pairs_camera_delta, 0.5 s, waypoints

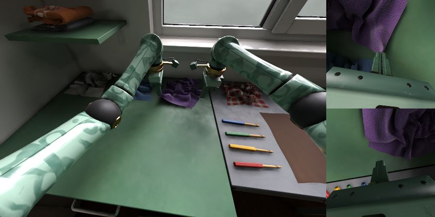R 192 -64 553, -9 66 75, 9 -74 66, 0. L -20 -84 572, 10 67 74, -8 74 -66, 2. Base. Head 5 48. Camera 1199, 0 -67 -74

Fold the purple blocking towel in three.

R: position x=+0 y=+0 z=-1 rotation rx=-0.2 ry=-0.1 rz=+0.0 | L: position x=-2 y=+0 z=-1 rotation rx=-0.2 ry=+0.0 rz=+0.0 grip=-2 | base forward=+0 left=+0 turn_left=+0.0
